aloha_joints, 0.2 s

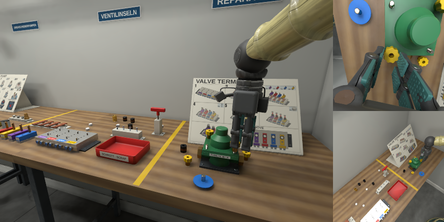R joints 141 26 35 89 -42 -72 -52, 796 -197 112, -1 1 -100, 99 -10 -1, 26. Torso joints 417. Base. Camera 313 -227 321, 84 48 -26, 50 -87 -1
[2.465, 0.448, 0.609, 1.562, -0.725, -1.254, -0.904, 0.24, 0.417, 0.000, 0.000, 0.000]

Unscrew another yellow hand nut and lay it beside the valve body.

[2.440, 0.470, 0.657, 1.552, -0.771, -1.278, -1.139, 0.15, 0.417, 0.000, 0.000, 0.000]
